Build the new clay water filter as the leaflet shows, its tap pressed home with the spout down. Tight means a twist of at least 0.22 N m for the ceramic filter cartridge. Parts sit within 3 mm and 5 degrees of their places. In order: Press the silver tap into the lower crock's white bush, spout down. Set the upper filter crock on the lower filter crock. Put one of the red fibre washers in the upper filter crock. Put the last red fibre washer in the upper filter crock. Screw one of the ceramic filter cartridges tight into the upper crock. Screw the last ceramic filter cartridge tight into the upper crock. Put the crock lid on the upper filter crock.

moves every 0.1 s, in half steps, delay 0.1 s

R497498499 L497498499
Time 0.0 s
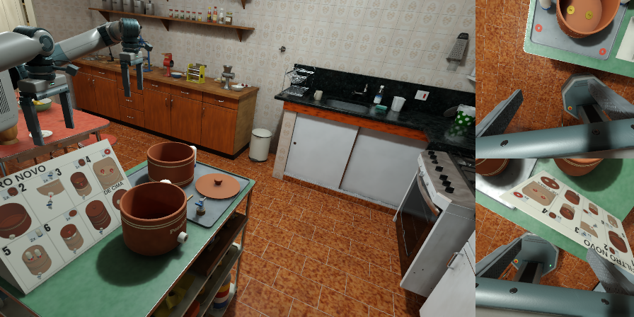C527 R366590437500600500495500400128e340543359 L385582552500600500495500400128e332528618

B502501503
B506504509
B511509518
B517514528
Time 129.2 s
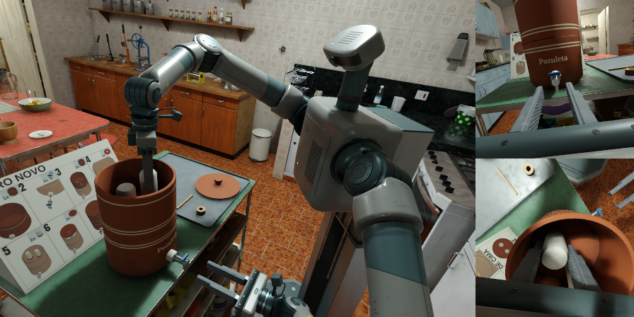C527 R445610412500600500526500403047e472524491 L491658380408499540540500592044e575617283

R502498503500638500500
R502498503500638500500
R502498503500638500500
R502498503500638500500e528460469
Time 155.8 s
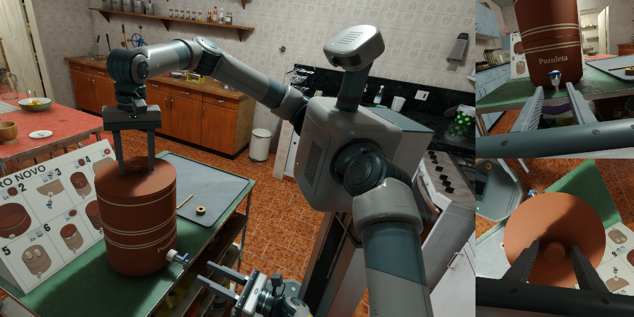C527 R441593403499600501409500459062e473525482 L491658380408499540540500592044e575617283

R520412513
R542420530
R569442554
R593464574
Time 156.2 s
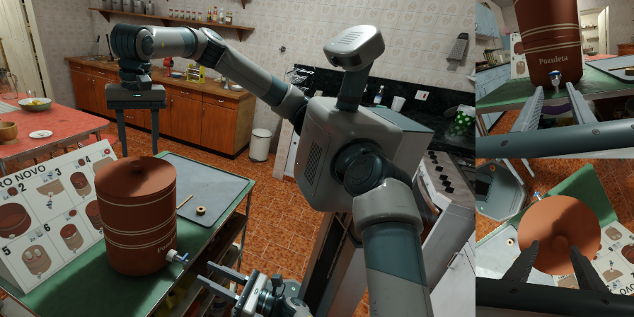C527 R444580405499600501409499459062e476519483 L491658380408499540540500592044e575617283

R609478583
R604484579
R589488567
R564492545
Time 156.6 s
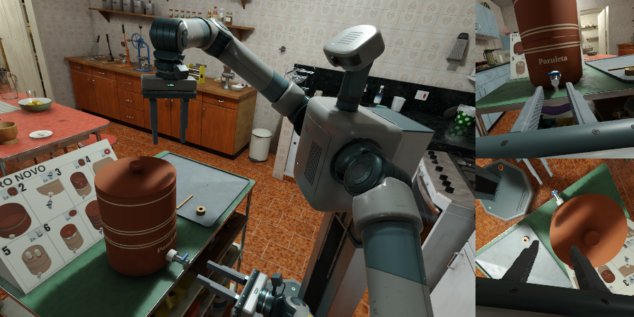C527 R461576418498600500409499459062e479512499 L491658380408499540540500592044e575617283

R535494525
hold
hold
hold
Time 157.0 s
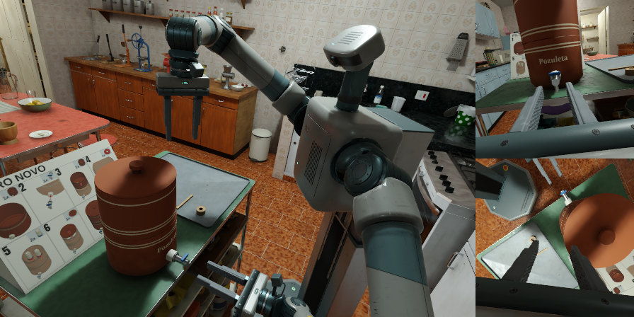C527 R467575422499600501409499459062e481509505 L491658380408499540540500592044e575617283

hold
hold
hold
hold
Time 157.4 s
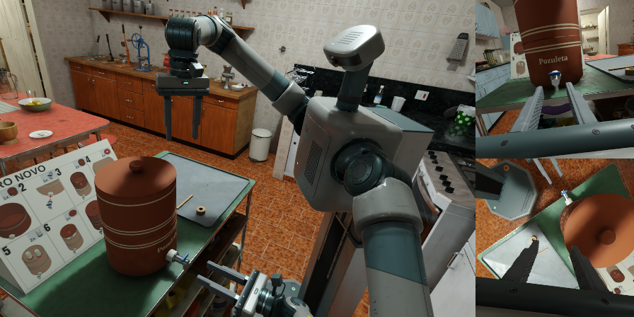C527 R467575422499600501409500459062e481510506 L491658380408499540540500592044e575617283

hold
hold
hold
hold
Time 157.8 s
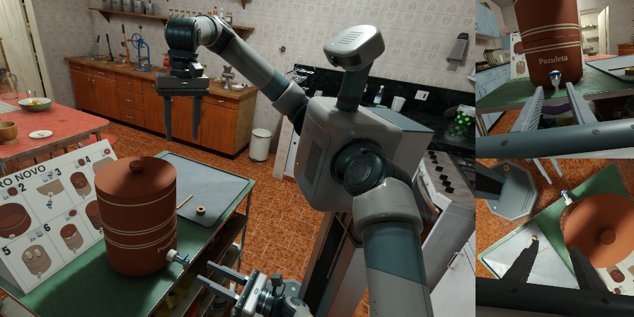C527 R467575422499600501409500459062e481510506 L491658380408499540540500592044e575617283

done
